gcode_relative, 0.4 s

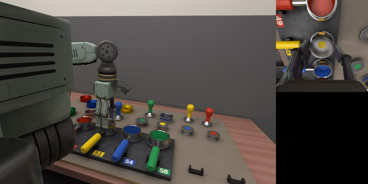R 535 25 81, 0 0 -100, 100 -1 0, 61. Base. Camera 78 -225 336, 92 27 -27, 30 -95 6

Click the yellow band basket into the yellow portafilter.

G91 G1 X0.2 Y0.0 Z-5.4 A-0.2 B-0.1 C-2.4 S56.0
